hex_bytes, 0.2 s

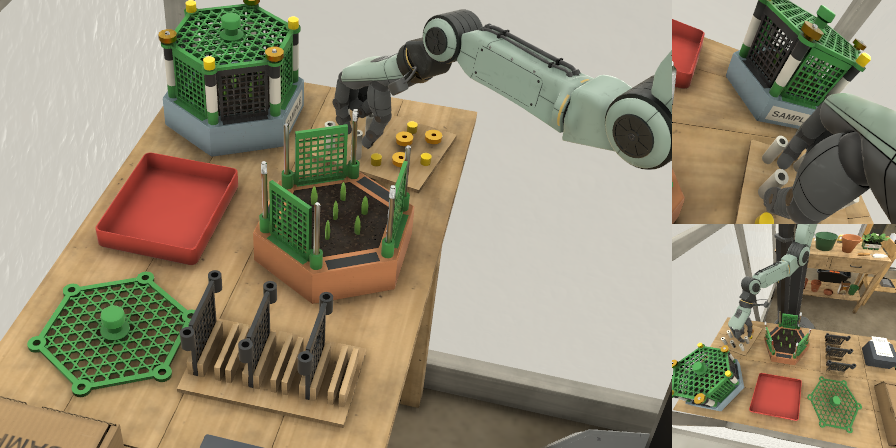R 62 977 1324, -11 99 -4, -73 -6 68, 13, tips 20 34 149, 21 79 150, 8 52 89, -14 49 79. Camera 1038, 2 67 75, 100 -3 0

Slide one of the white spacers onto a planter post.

800800800800800800F3C8008218008017D4800800800800800800800
